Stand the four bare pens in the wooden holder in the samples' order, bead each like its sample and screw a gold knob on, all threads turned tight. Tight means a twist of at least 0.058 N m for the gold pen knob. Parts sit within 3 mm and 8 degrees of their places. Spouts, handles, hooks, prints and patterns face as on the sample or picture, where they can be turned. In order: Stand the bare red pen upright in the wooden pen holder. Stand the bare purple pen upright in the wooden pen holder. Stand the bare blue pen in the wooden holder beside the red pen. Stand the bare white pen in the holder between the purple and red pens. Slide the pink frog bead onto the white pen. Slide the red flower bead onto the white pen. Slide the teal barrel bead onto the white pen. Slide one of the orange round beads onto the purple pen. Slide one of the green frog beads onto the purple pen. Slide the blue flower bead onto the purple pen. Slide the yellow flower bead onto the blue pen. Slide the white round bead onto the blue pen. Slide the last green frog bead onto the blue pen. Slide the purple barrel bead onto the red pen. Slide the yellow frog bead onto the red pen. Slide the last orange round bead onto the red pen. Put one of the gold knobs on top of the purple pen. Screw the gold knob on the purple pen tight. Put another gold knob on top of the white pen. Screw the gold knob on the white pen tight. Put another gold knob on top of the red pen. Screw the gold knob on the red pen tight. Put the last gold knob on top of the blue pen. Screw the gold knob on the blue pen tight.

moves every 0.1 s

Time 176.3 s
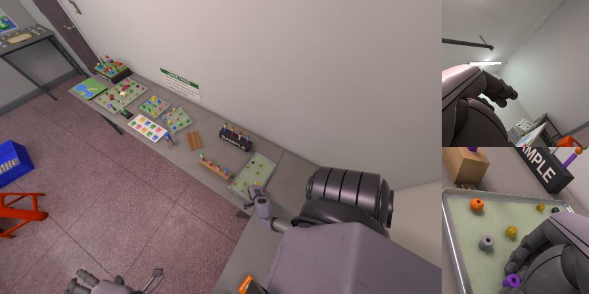C560 R547740298500600500497500600014t515532625i522561626m505561625r489540566l473538559e595640233 L405649216423561520558579481096t515512623i526395624m505394625r484394622l460398603e512648140

Rt500505500i499493500m500495500
Rt500505500i499493499m500495500
Rt500502499i500496498m500499499
Rt501507497i500496498m500498498l500500499
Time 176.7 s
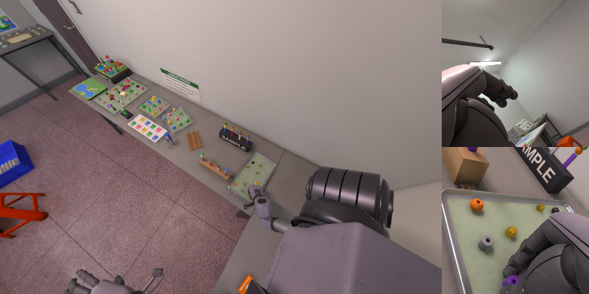C560 R547740298500600499497501600009t515533625i521556626m505558626r489540566l473538559e595640233 L405649216423561520558579481096t515512623i526395624m505394625r484394622l460398603e512648140

Rt501512496i500494498m500497498r500500497l500500498
Rt502514496i499493498m500495498l500500497
Rr500500497
Rr500500497l500500498
